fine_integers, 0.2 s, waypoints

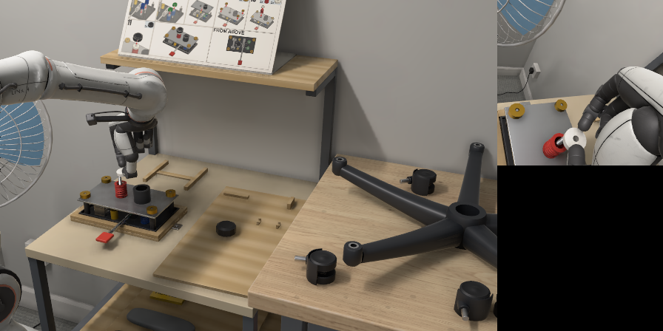R 573 59 121, 2 6 -100, 66 75 6, 11, tips 25 42 155, 25 88 157, 9 62 96, -14 58 85, -31 57 77. Base. Camera -494 -786 785, 81 39 -44, 43 -90 1
57323,5894,12138,-11024,-29367,-963,1143,2457,4226,15508,2517,8773,15745,920,6224,9565,-1449,5833,8537,-3064,5724,7731,0,0,0

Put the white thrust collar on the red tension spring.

56821,6714,11817,-10721,-28441,-1478,0,2510,4612,15385,2578,8386,15595,914,6216,9634,-1389,5875,8495,-2971,5723,7787,1,-19,-6
